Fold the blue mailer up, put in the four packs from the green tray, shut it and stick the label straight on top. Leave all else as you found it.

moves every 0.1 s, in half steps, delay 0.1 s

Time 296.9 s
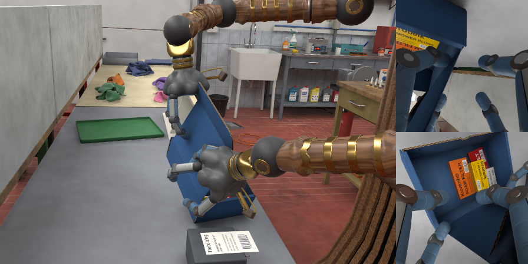C519 R503587503518598489439502421060t500459678i543501679m512538677r458499679e528505607 L504609462446556562490570429083t500549679i545509678m500447679r451500679e620530360

R493518527495498488500i499501500m502471485 L497496479494500509500i491498496
R493520529495498486500i498501500m499472486e506526508 L498496481i492498496
R493520529495498486500i498500500m497474487r500503500e506524508 L499498487i492498497
R492520531493498488500i497500500m495477488e508528510 Li491500497
R492522533491498487500m494480490r500501500e511534513 Li490502497
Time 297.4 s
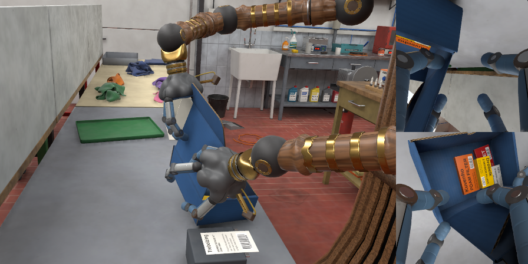C519 R500591508522595480439497421055t500459678i543501679m516533675r458500679e531512615 L504608459445557562489568427088t500554679i551499678m499446679r446500679e620527359

R490524533491498487500m494483492e512536511 Li490503497
R490524531491498487500i497500500m494485494r500499501e512536509 Li490504497m502500500
R493524529489500487500m494488495r500499500e511534507
R491524529489500487500m494490497e512538503 Li490505498
R491524527490498489500m494493497e512536501 Lm503500500
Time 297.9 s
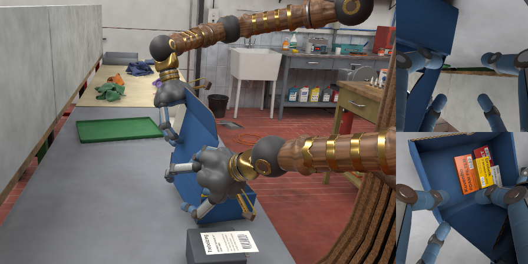C519 R497598514529590468439492421051t500459678i541500679m508529674r457500679e536521622 L504608459445557561489568427088t500554679i552498678m499446679r446500679e620528359

R495524521490498491500i500501499m494497499r502501499e509532498 Li492502498
R495520519490500491500m494503501 Li504499501
R496518517491500494500m495507503 Li509498503m499500500
R495516513491500496500i501501500m497510504r502500500 Li509498503
R498514510493500496500i501501500m501513504r501500500 Li506499501
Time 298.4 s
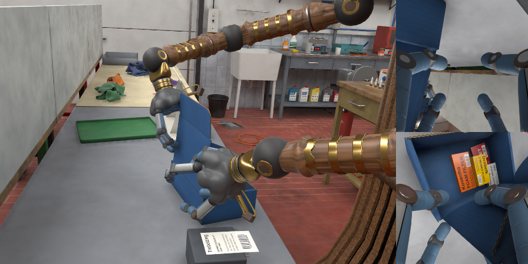C519 R495604519535584460439488422049t500459678i541500679m498528674r458500679e540529625 L504608458444556561488567427088t500554679i548501678m501446679r446500679e621528358

R498510510497500497500m502511503
R501506506497500497500m502507502
R501504502
hold
R501498502i500502500
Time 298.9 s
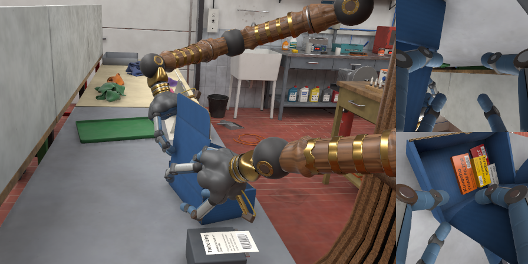C519 R495607521538581456439486422062t500459678i542500679m499541678r459500679e541533625 L504608458444556561487567427088t500554679i554501679m500446679r446500679e621528358

hold
hold
hold
hold
hold
L503496505
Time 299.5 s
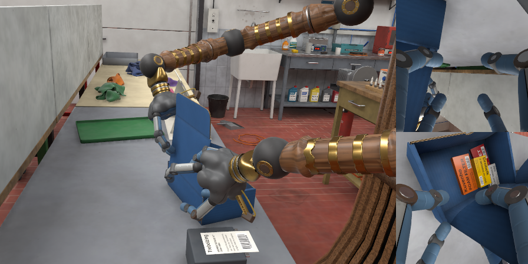C519 R494607521538581456439486422063t500459678i542501679m500541678r459500679e541533625 L504608458444556561487567427088t500554679i554501679m500446679r446500679e621528358

Ri501500500
Ri501500501
hold
R501498502 L502498499t500497500i498499500m500502500r503500500
R494494515 L505490487t500495499i494499499m500507499r507500499e493476494
R485492527 L509482473t500489497i485500496m500516496r516500496e500466490
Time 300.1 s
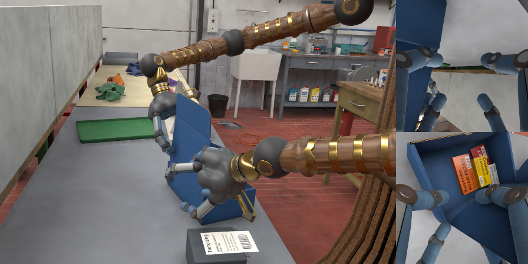C519 R494607521538581456439486422063t500459678i542500679m500541678r459500679e541533625 L504608458444556561487567427086t500552679i553500679m500447679r447500679e622528358

R482490533 L510480467t500480493i472500491m500528490r528500490e515478489
R482488533 L512482470t500498501i500500501m500501501r501500501e523494491
R484486533i500500499 L524490485501494494500t500502502i502500502m500498502r498500502e518490492
R488486530i499500499 L540500504501488486500t500509504i512500505m500487505r487500505e520498495
R491488529 L547504510502486484500t500503501i505500502m500496502r496500502
